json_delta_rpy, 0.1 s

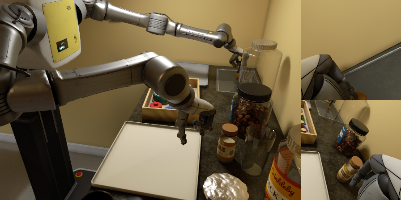R 681 -331 159, -1 0 -100, 71 70 0, 33, tips 13 17 134, 16 85 135, 7 47 80, -11 43 71. L 876 441 65, -1 1 -100, -97 -23 1, 0, tips 22 -48 87, 19 -52 135, 6 -47 81, -10 -44 72. Base. Camera 695 -894 573, -20 85 -48, 97 23 -1

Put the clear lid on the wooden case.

{"right": {"position": {"x": -0.6, "y": 0.3, "z": 0.5}}, "left": {"position": {"x": -0.4, "y": 0.3, "z": 0.3}}, "base": {"forward": 3.5, "left": -1.9, "turn_left": 0.0}}
